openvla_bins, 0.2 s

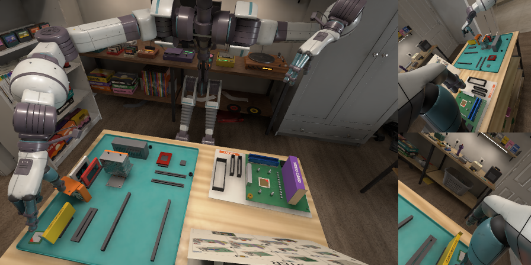R -444 212 545, -8 81 59, -3 59 -81, 72, tips 22 -5 154, 22 120 156, 8 55 93. L 401 -233 756, -7 74 67, 75 -40 52, 119, tips 21 12 152, 34 -127 155, 9 -129 155. Base. Camera 694, 7 -74 -67

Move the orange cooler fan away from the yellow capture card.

127 121 131 133 108 112 148 128 131 129 128 125 129 128 128 127 128 128 128 128 128 128 255 128 128 128 128 128 128 128 128 128 128 128 128
